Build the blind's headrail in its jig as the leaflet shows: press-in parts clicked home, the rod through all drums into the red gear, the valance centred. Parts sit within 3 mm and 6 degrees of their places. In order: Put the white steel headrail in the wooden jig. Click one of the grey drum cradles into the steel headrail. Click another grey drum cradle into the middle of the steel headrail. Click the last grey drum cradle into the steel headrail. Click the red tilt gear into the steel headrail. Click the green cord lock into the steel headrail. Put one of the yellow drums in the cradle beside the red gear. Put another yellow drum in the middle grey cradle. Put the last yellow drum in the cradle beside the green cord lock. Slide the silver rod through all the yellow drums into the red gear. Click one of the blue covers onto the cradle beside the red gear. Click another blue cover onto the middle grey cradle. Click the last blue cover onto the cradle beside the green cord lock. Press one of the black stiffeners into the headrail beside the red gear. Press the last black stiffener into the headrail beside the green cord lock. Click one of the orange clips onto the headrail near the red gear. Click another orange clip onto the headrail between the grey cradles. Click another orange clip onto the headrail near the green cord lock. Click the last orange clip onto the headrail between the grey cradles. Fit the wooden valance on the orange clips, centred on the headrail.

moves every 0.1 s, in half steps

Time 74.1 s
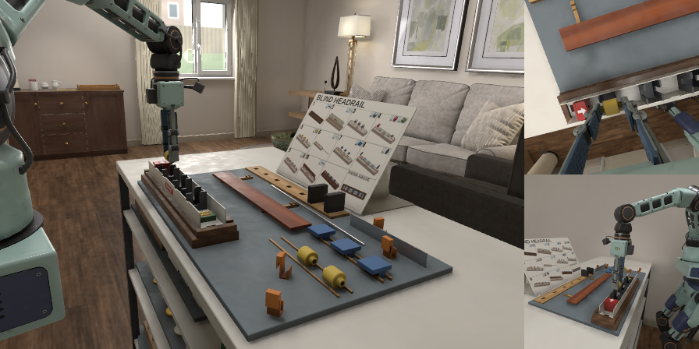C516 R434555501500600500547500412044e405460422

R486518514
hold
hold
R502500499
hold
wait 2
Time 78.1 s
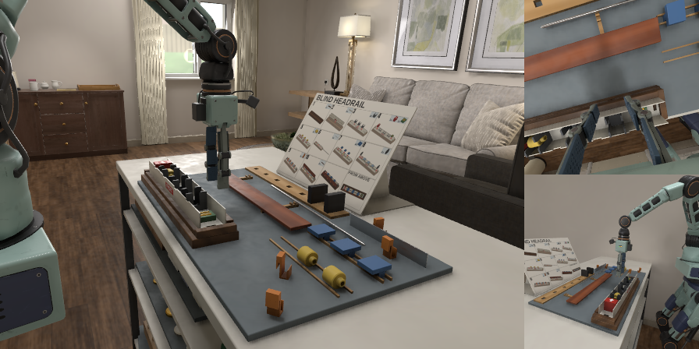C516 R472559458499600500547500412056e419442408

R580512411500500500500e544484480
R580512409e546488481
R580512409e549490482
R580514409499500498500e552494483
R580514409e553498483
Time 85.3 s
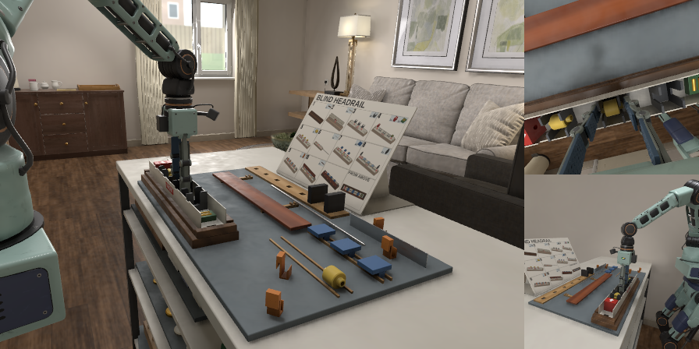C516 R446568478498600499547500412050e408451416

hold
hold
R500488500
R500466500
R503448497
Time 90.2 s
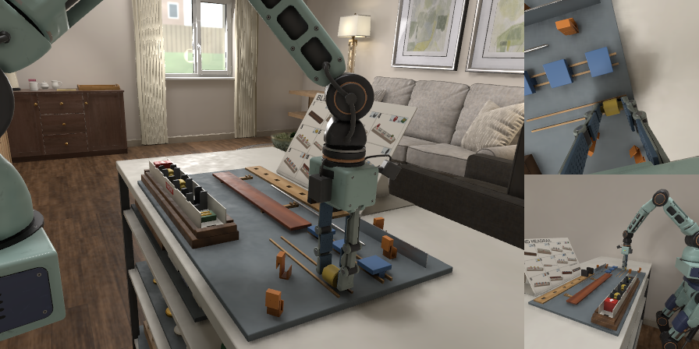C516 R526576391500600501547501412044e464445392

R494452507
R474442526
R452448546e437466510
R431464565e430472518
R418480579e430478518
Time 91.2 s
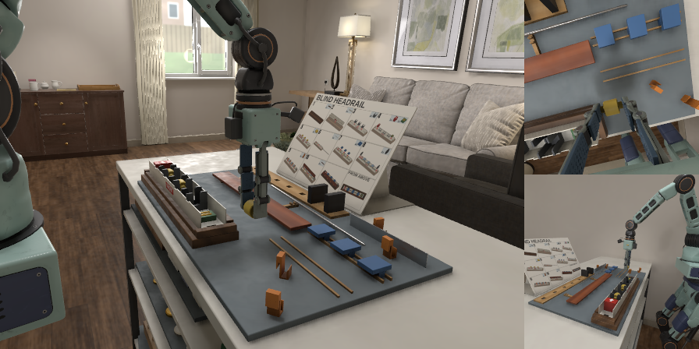C516 R489560425501600500547500412044e431433396

R415488582
R414486585501500502500
R413488583e447506513
R414488580e448510515
R420490578e454510514
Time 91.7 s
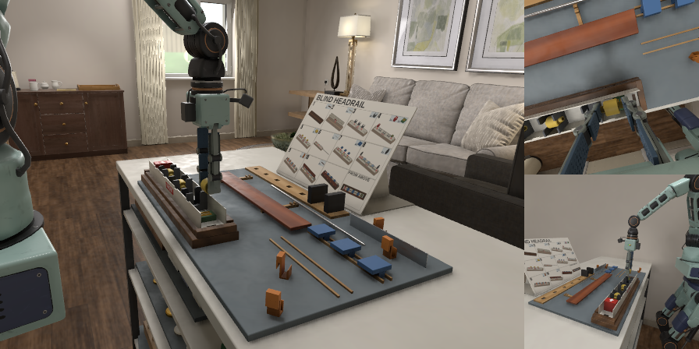C516 R465556448500600500547500412044e416433399

R438498560
R459506538
R480504519
hold
hold
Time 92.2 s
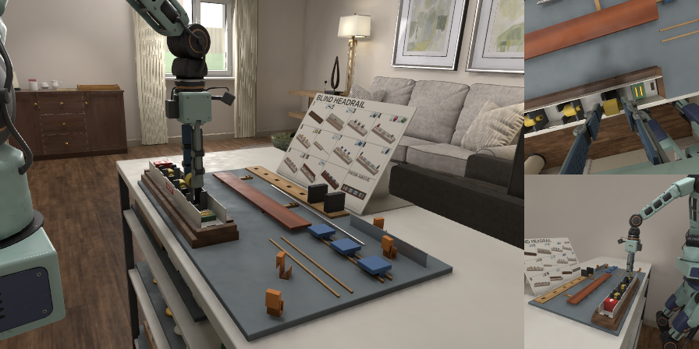C516 R457557455500600500547500412044e411435402

hold
hold
R502520499501500502500
R504540498502500504500
R504546498
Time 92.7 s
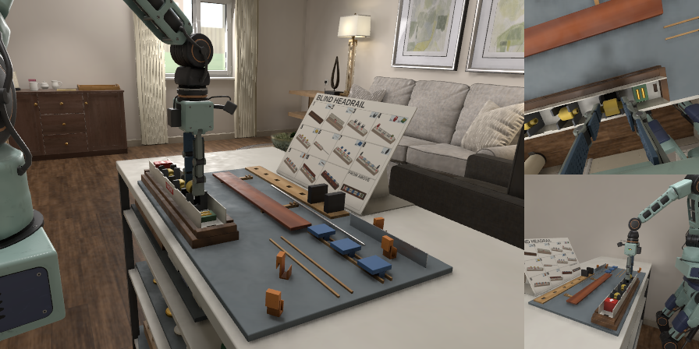C516 R458562455498600501547502412044e413437404

R502540499
R500530500
R500520500
hold
hold
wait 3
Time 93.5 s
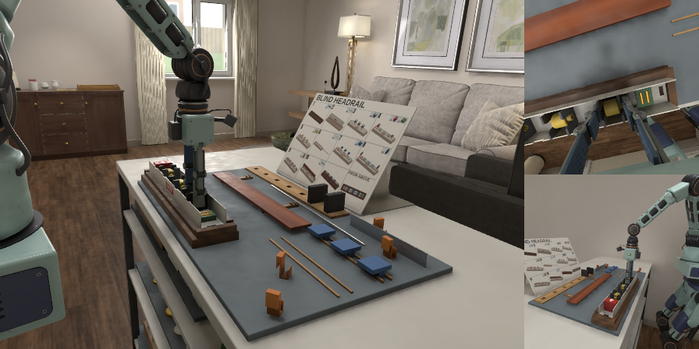C516 R458568455498600501547502412044e414440407

R500504500500500500510
R500504500500500500506
hold
R500498500
hold
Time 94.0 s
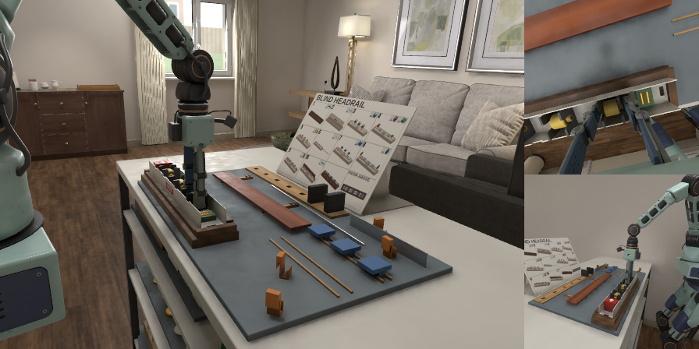C516 R458568455498600501547502412050e414440407

hold
R500486500
R500462500
R504444500500498500500
R508434499500496500500e491478471
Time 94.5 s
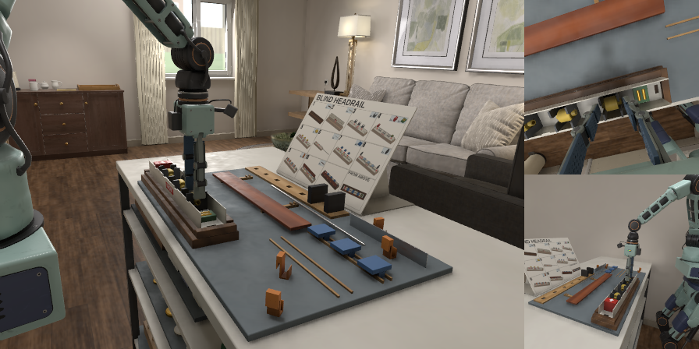C516 R458561455498600501548502412050e414437403

R532452493500482500466
R574484485500460500500
R608510478500444500500
R619522475500436500500
R619524475502434499500
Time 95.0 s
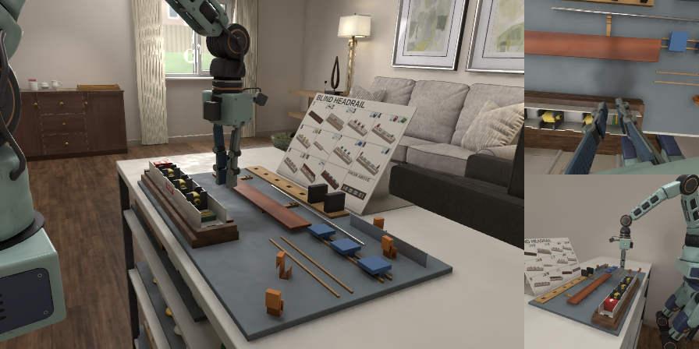C516 R479557451498600501578502437016e427437403

R621526474504434498500
R621526474504434498500e588532503
R621524474504434498500e589538501
R620524477504434498500
R621526474503434497500
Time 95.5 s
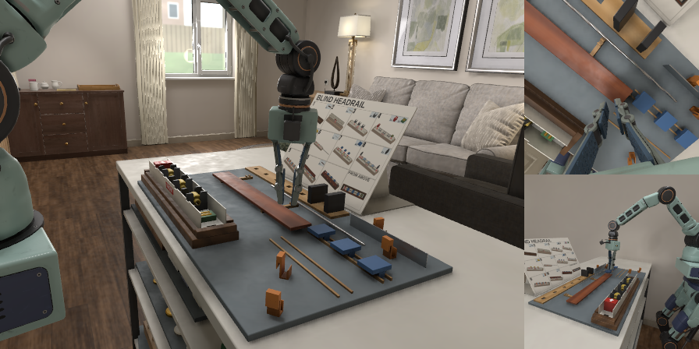C516 R513564444497600503600503495016e453447403

R619526475503436497500
R612524478503438497500
R592522482503448497500
R564522487503464497500
R535516495501480497500
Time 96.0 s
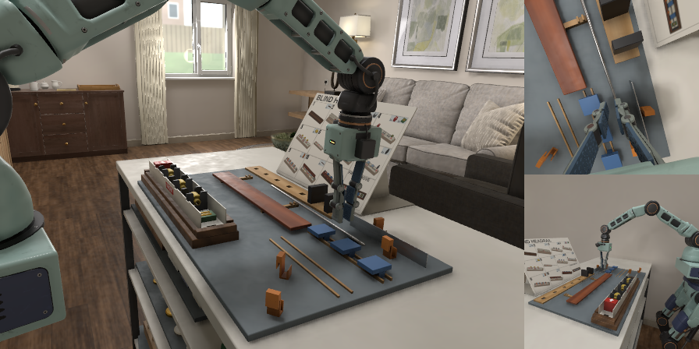C516 R540570439497600503589501545016e474462398

hold
hold
hold
R500500500
hold
hold
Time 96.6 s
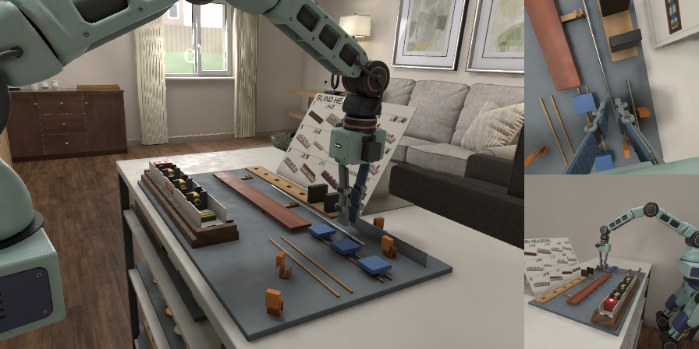C516 R542571439498600503588500548016e475463398

R499516498502500499500
R499532498
R502536499
R503528501
R500516500
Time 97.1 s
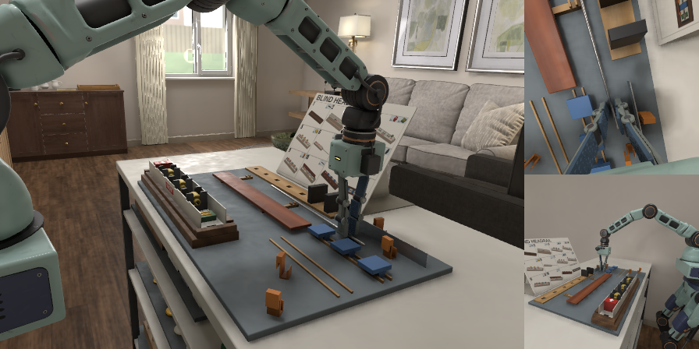C516 R542578439498600504588500548016e477466398

R497504499500500500484
hold
hold
hold
hold
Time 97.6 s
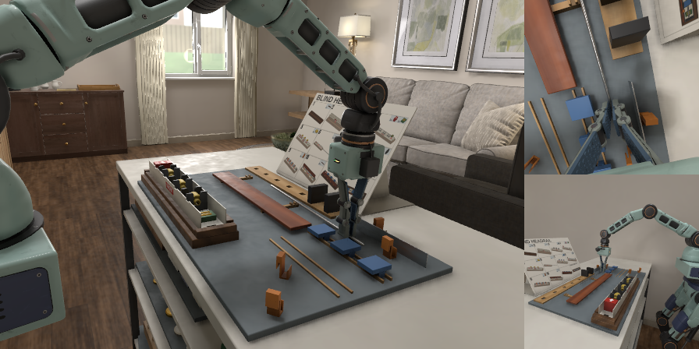C516 R542578438498600504588500548005e477466398

hold
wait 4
R500496500
R499480498
R498460494e486476497
R486446477
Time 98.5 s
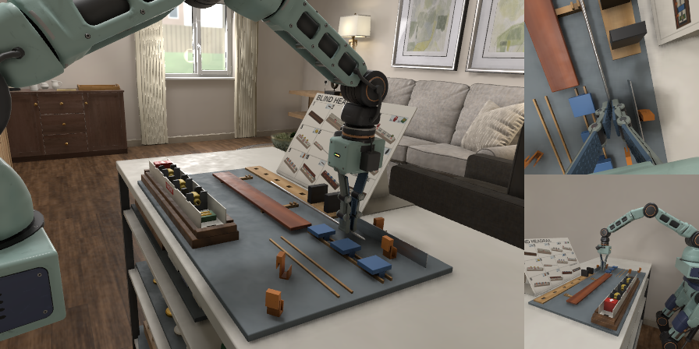C516 R542575438498600504588500548005e475463398

R470444458
R455454432
R443470413498502501500
R437476405
R435476404
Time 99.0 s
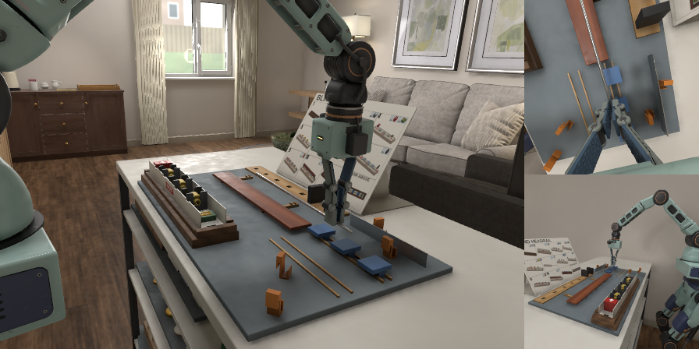C516 R529563419499600504588499547005e464442387

R435476404e455440454
R435476404496500502500e453446454
R436476407e455450449
R437478405e454456445
R438482406
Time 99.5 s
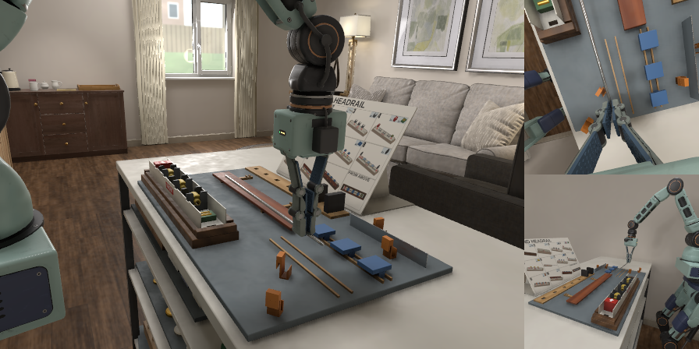C516 R512557392500600503588499547005e451427373

R440492412
R453518428496500502500
R469542450
R483552474
R493546488
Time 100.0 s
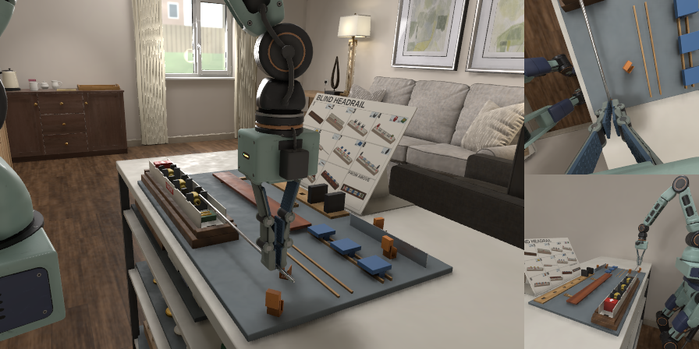C516 R501564376499600501588500548005e449424366

R498524496
hold
hold
R500500500
hold
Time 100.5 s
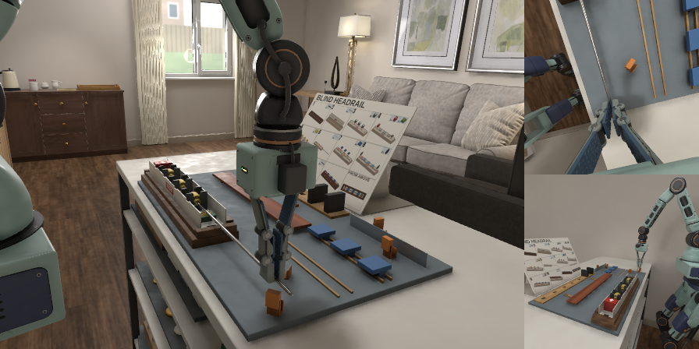C516 R500567375500600501588500547005e451425367

hold
hold
R500500506
R498502512503502501500
R495502513
R494500511
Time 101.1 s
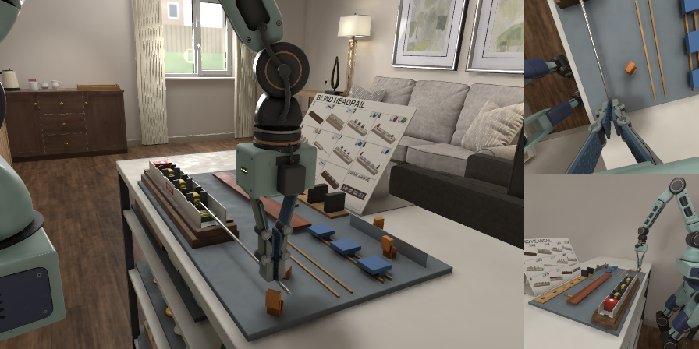C516 R500567377499600502588500547005e451425368

R495498513
R495498513
R497500508
hold
hold
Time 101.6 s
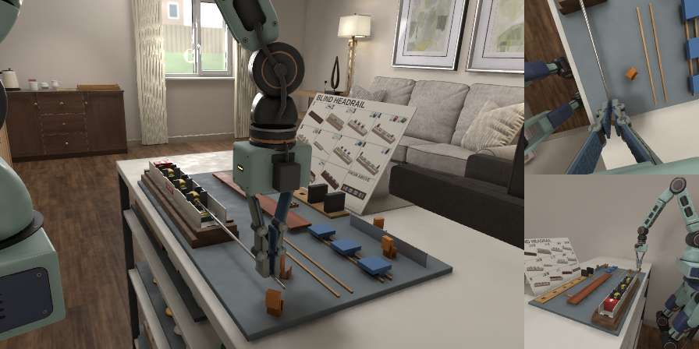C516 R499567379499600502588500547005e451425369

hold
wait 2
R491498515
R482498531
R476500547
R474500554
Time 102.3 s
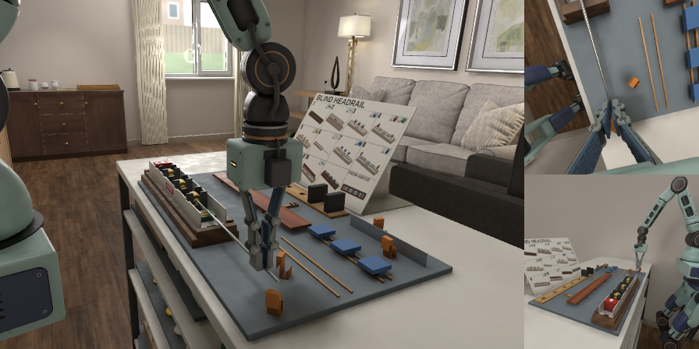C516 R495567385499600502588500547005e448425371

R473500554
R471500555
R471500555
R471498555e478502526
R471498555e478504526
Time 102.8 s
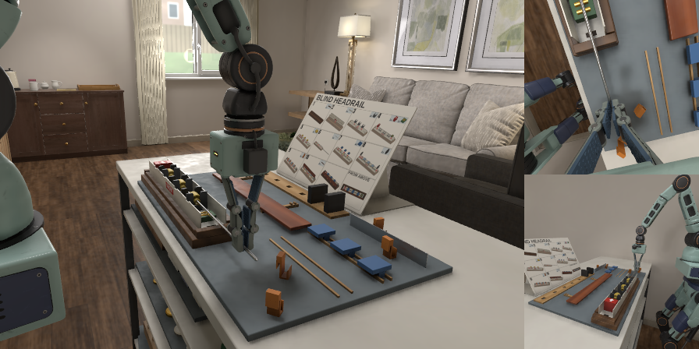C516 R487567400499600501588500547005e443425377

R471500555e483504522
R473500554e484504519
R471498557e484504519
R469500556e484506519
R471500555e485506521
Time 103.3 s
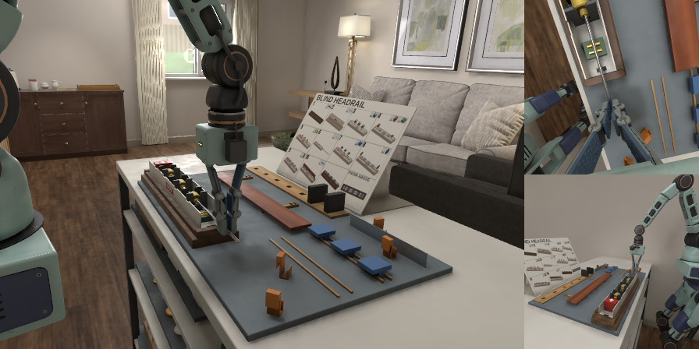C516 R480567414499600501588500547005e438427384

R471500555e487506521
R471498557e487508521
R471500555e485508521
R471500555e485510521
R471500557e485510521
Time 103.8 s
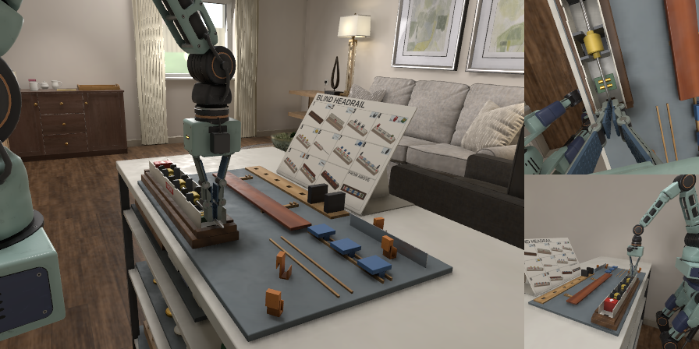C516 R471567431499600501588500547005e433429390

R472500553e487510521
R478498541e489508515
R485498528e493504509
R492500516e498502505
R493500514e500502504
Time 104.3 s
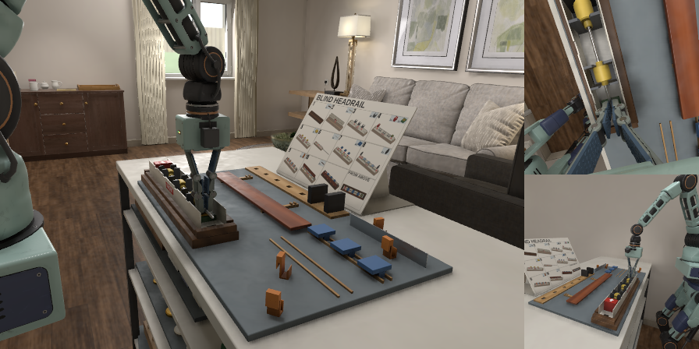C516 R465567441499600501589500547005e430432395

Re499502503
hold
hold
hold
hold
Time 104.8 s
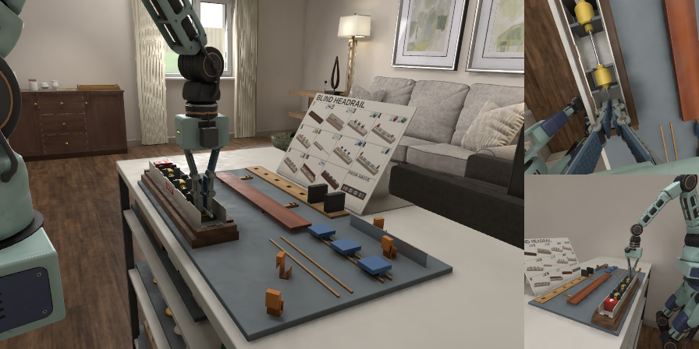C516 R465567442499600501588500547005e430432395

R497500508
R492500516
R489500520
R492498518
R496498510
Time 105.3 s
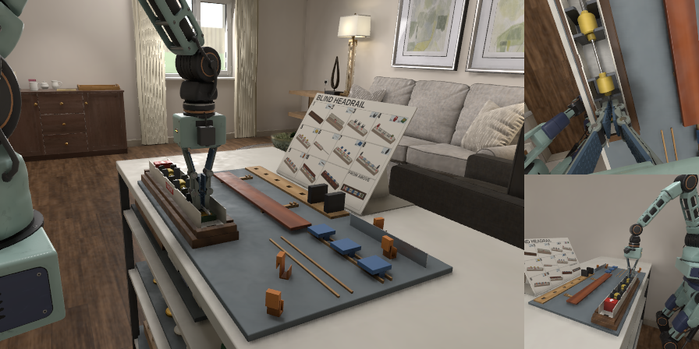C516 R463567446499600501588500547005e429433397

hold
hold
R500500500
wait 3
R500500500499500498510
R500500500499500498508
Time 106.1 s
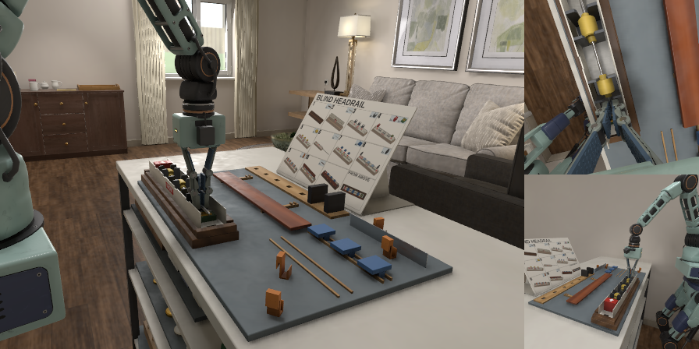C516 R463567446499600501588500547006e428433397

hold
hold
hold
hold
R500488500
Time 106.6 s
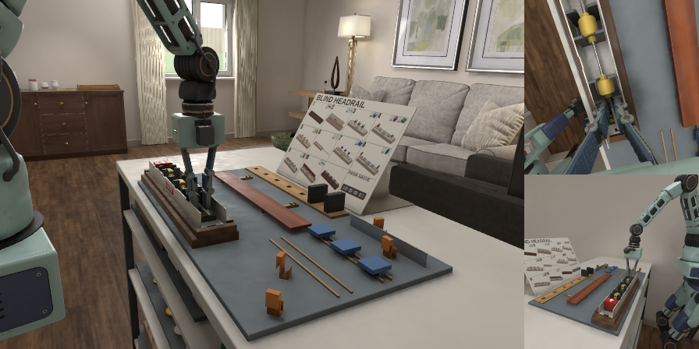C516 R463567446500600501588500547014e428433397

R502466499
R506446500500504500500
R516434498501512502500
R539446495501526502534
R567474490500544500500
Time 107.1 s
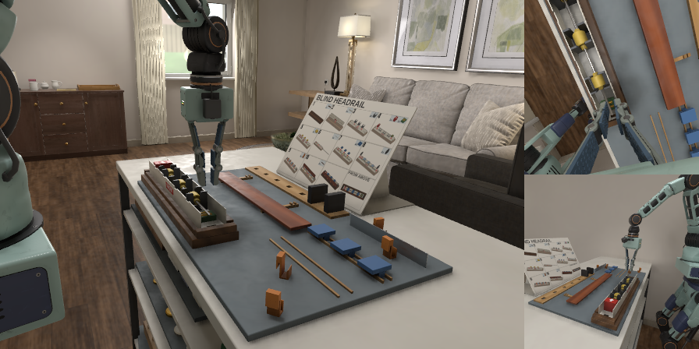C516 R469553445499600502594500533017e427428390

R583500486498558501500
R586518484498562501500
R589526485500562500500
R591528485500562500500
R591528485500562500500
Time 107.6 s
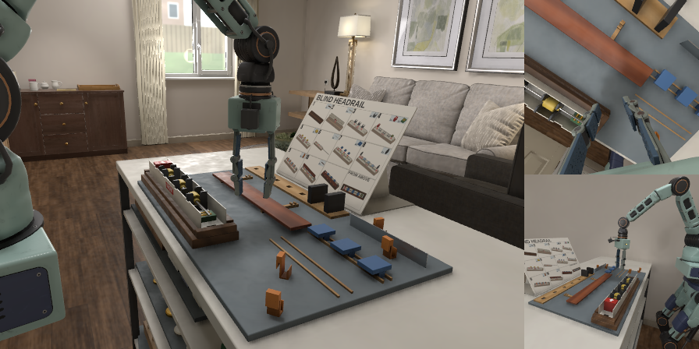C516 R494559441499600501597502474048e437435398

R589526485499562498500
R586526484501562497500e537544532
R591528485501562497500
R589526485500560500500
R583526486502558499500
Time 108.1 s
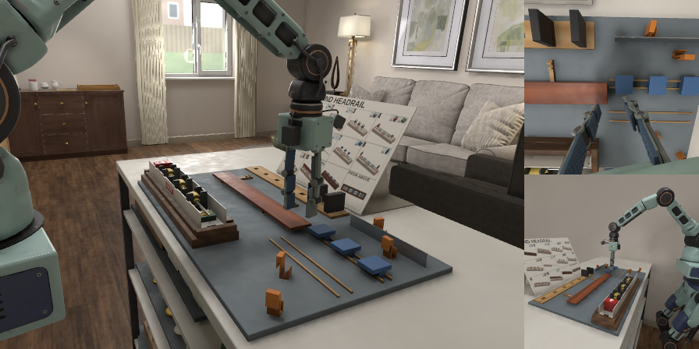C516 R518566437499600501566501424048e450449406

R568524487501548497500
R548522491501532497500
R527518498501518497500
R510508498
hold
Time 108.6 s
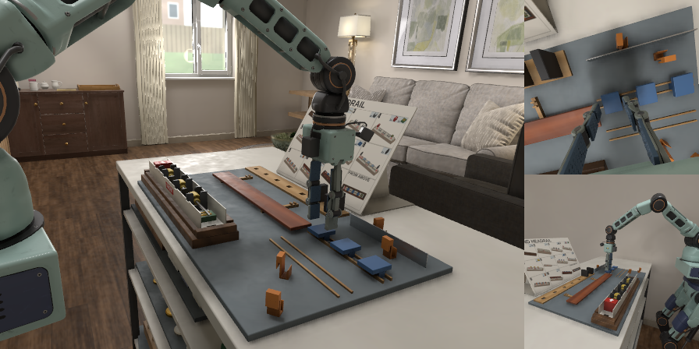C516 R528570436500600501547501412048e457457409

R500500500500500500500
hold
R500500500
hold
hold
hold
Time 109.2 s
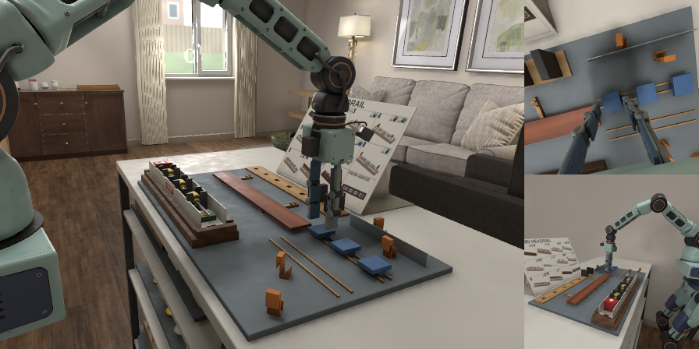C516 R527570436500600501547501412048e457457408

R500512500
R500522500
R500524500
R500518500499500498500
R500510500
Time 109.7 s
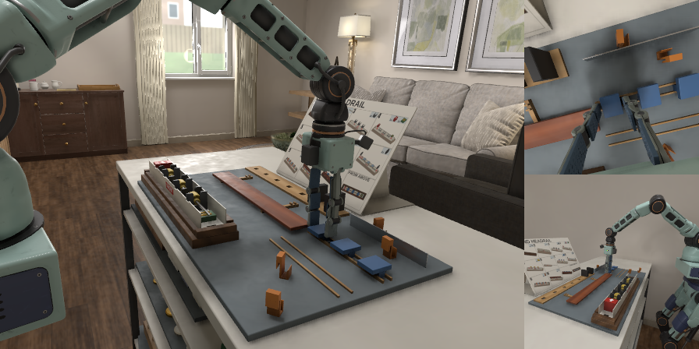C516 R528575436500600501547501412048e458459409

R500504500500500500460
R500500500500500500460
R500500500500500500460
R500500500500500500490
R500500500500500500490
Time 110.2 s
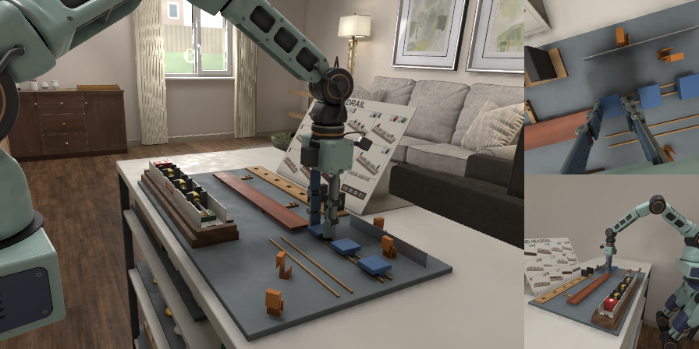C516 R527575436500600501547501412039e458459410

R500500500500500500490
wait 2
R500496500
R498476501
R495454504
R476440516e467470498
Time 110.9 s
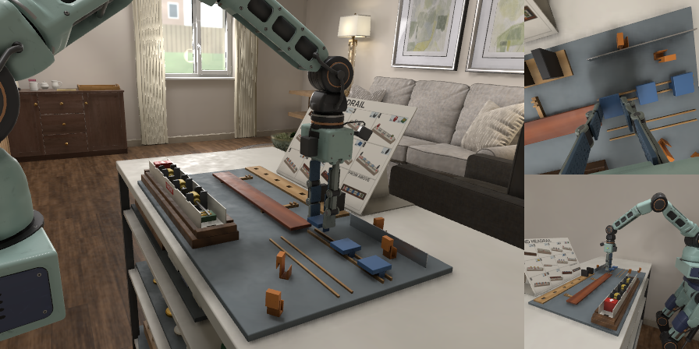C516 R527569436500600501547501412039e456456409

R456442531
R432460549
R413478562
R405488569
R403488570
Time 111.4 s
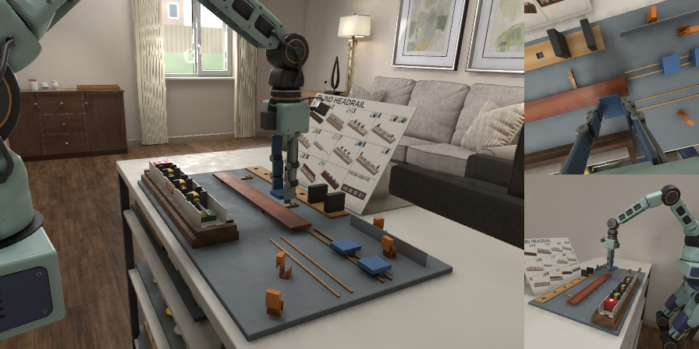C516 R505560451501600500547500412039e441449410

R403490570e437496515
R403488570e439498514
R403490570e444500512
R403488570501500502500e446502511
R404490567e450506510
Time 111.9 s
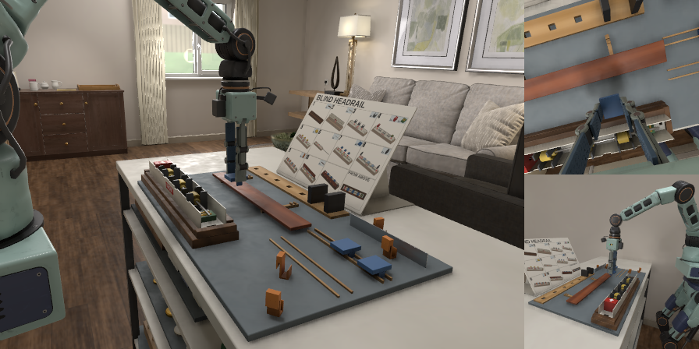C516 R478557470500600500547500412039e424448414

R403490570e453510511
R403490570e453514511
R403490570e455516512
R404490567e460520514
R404488567e463524515
